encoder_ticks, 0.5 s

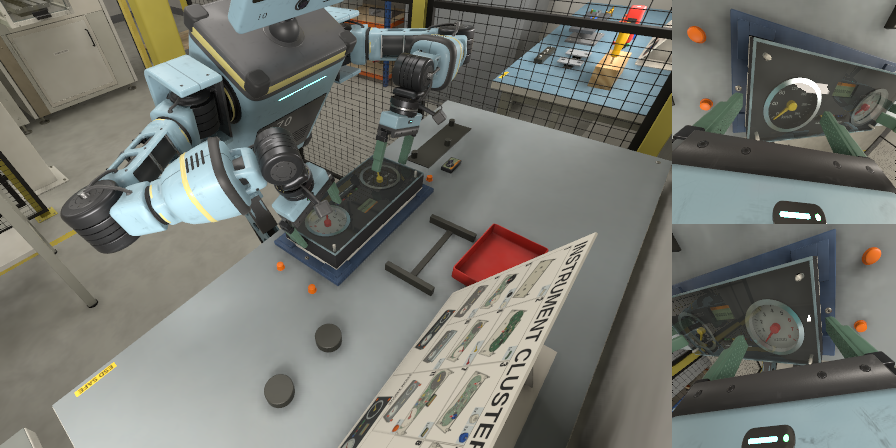R joints 111 65 -69 122 -76 86 -123, 430 -236 75, -1 34 -94, 1 -94 -34, 110. L joints 122 30 -83 115 96 -77 85, 432 21 76, 0 -34 -94, -1 -94 34, 109. Torso joints 344. Base. Camera 848 -611 596, -51 51 -69, 75 65 -6
3315,2784,1260,3436,1178,3022,646,110,3441,2392,1108,3360,3139,1174,3012,109,344,0,0,2048

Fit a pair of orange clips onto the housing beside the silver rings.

3361,2850,1256,3471,1142,3169,632,38,3517,2452,1079,3432,3193,1039,3042,33,344,0,0,2048
